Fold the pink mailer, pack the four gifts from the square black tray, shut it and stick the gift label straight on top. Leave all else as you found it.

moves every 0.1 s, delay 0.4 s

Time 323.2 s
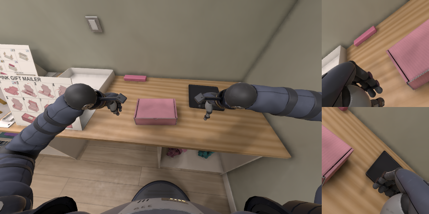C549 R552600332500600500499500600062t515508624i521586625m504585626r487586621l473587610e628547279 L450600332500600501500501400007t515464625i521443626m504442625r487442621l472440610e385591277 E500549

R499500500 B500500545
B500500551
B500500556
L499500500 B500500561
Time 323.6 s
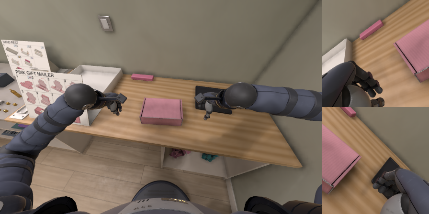C549 R552600332500600500499500600062t515508624i521586625m504585626r487586621l473587610e628547280 L450600332500600501500501400007t515464625i521443626m504442625r487442621l472440610e384591276 E500549

B500500566
R499500500 B500500570
L500499500500499500500 B500500574
B500500577
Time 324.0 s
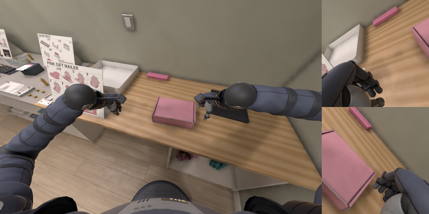C549 R552600332500600500499500600062t515508624i521586625m504585626r487586621l473587610e627547282 L450600332500600501500501400007t515464625i521443626m504442625r487442621l472440610e384591275 E500549

L499500499 B500500579
L499500499 B500500582
B500500584
B500500585
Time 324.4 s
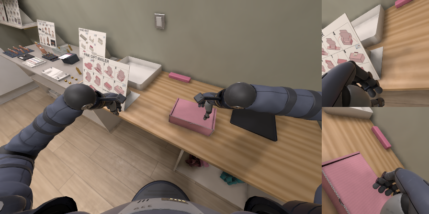C549 R552600332500600500499500600062t515508624i521586625m504585626r487586621l473587610e628547279 L450600332500600500501500400007t515464625i521443626m504442625r487442621l472440610e385591278 E500549

B500500586
B500500587
B500500586
B500500585
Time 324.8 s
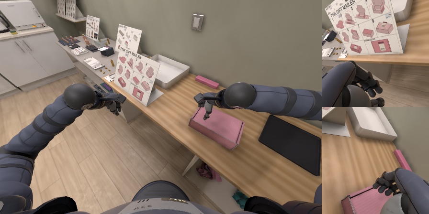C549 R552600332500600500499500600062t515508624i521586625m504585626r487586621l473587610e626547283 L450600332500600500501500400007t515464625i521443626m504442625r487442621l472440610e383591274 E500549

B500500583
B500500582
B500500579
B500500576
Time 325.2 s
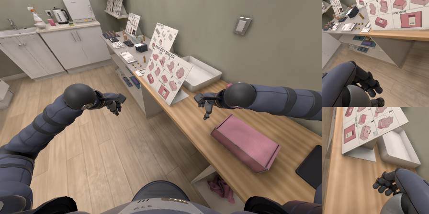C549 R552600332500600500499500600062t515508624i521586625m504585626r487586621l473587610e626547283 L450600332500600500501500400007t515464625i521443626m504442625r487442621l472440610e383591274 E500549

B500500572
B500500568
L501500500 B500500564
B500500559
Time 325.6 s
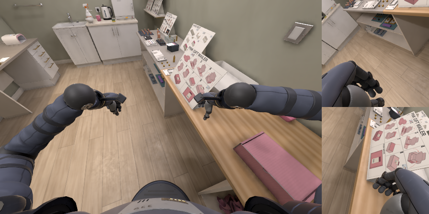C549 R552600332500600500499500600062t515508624i521586625m504585626r487586621l473587610e627547282 L450600332500600500501500400007t515464625i521443626m504442625r487442621l472440610e384591274 E500549

B500500554
B500500549
B500500543
B500500537
